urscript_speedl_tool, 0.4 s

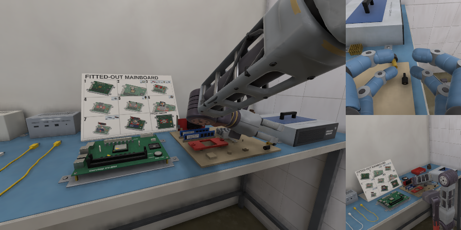R 302 142 408, 90 34 26, 27 1 -96, 23, tips 18 -19 130, 18 19 131, -18 18 145, -18 -17 145. Base. Head -19 12. Camera 214, 0 22 98, 100 0 0

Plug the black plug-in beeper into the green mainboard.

speedl(in_tool([-0.032, 0.004, 0.008, 0.07, -0.01, -0.05]), a=5)
rq_move(209)
set_thumb([0.000, 0.000, 0.000])
set_index([0.000, 0.000, 0.000])
set_middle([0.000, 0.000, 0.000])
set_ring([0.000, 0.000, 0.000])
set_base([0.000, 0.000, 0.000])
set_head([0.00, 0.00])
